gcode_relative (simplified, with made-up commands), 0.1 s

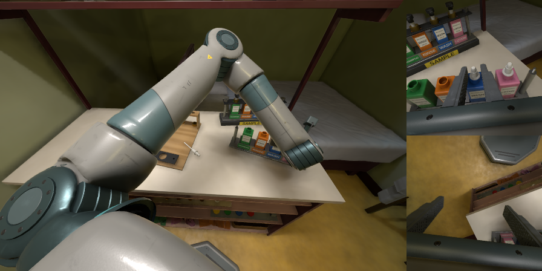R 438 -284 258, 0 0 -100, 0 100 0, 128. L 672 -7 142, 85 15 -50, 18 -98 1, 28. Base. Head 34 44. Camera 123 44 554, 59 40 -70, 56 -83 0

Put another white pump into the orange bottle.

T2 G91 G1 X-6.9 Y1.3 Z8.9
